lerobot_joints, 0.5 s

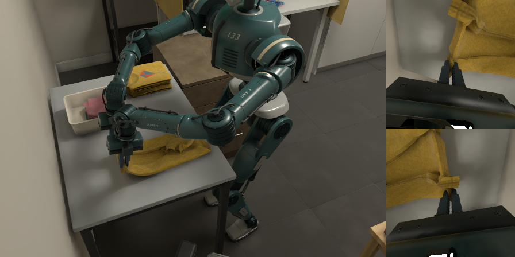R joints 76 8 -85 66 66 -82 -28, 564 -16 84, 18 -3 -98, 98 -6 18, 6. L joints 82 25 -95 76 77 -73 -40, 571 114 87, 18 -3 -98, -98 7 -18, 8. Torso joints 392. Base. Camera 720 933 988, -33 -65 -68, -89 46 0
{"right_j1.pos": 75.6, "right_j2.pos": 8.1, "right_j3.pos": -85.3, "right_j4.pos": 65.9, "right_j5.pos": 66.4, "right_j6.pos": -82.5, "right_j7.pos": -27.8, "right_grip.pos": 6, "left_j1.pos": 81.7, "left_j2.pos": 24.6, "left_j3.pos": -94.7, "left_j4.pos": 75.9, "left_j5.pos": 77.0, "left_j6.pos": -72.9, "left_j7.pos": -40.3, "left_grip.pos": 7, "t1.pos": 392.5, "forward.pos": 0.0, "left.pos": 0.0, "turn_left.pos": 0.0}

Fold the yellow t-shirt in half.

{"right_j1.pos": 79.0, "right_j2.pos": 13.5, "right_j3.pos": -86.6, "right_j4.pos": 83.5, "right_j5.pos": 63.2, "right_j6.pos": -85.9, "right_j7.pos": -16.0, "right_grip.pos": 4, "left_j1.pos": 86.4, "left_j2.pos": 31.8, "left_j3.pos": -95.9, "left_j4.pos": 93.4, "left_j5.pos": 72.3, "left_j6.pos": -73.3, "left_j7.pos": -29.2, "left_grip.pos": 7, "t1.pos": 391.7, "forward.pos": 0.0, "left.pos": 0.0, "turn_left.pos": 0.0}
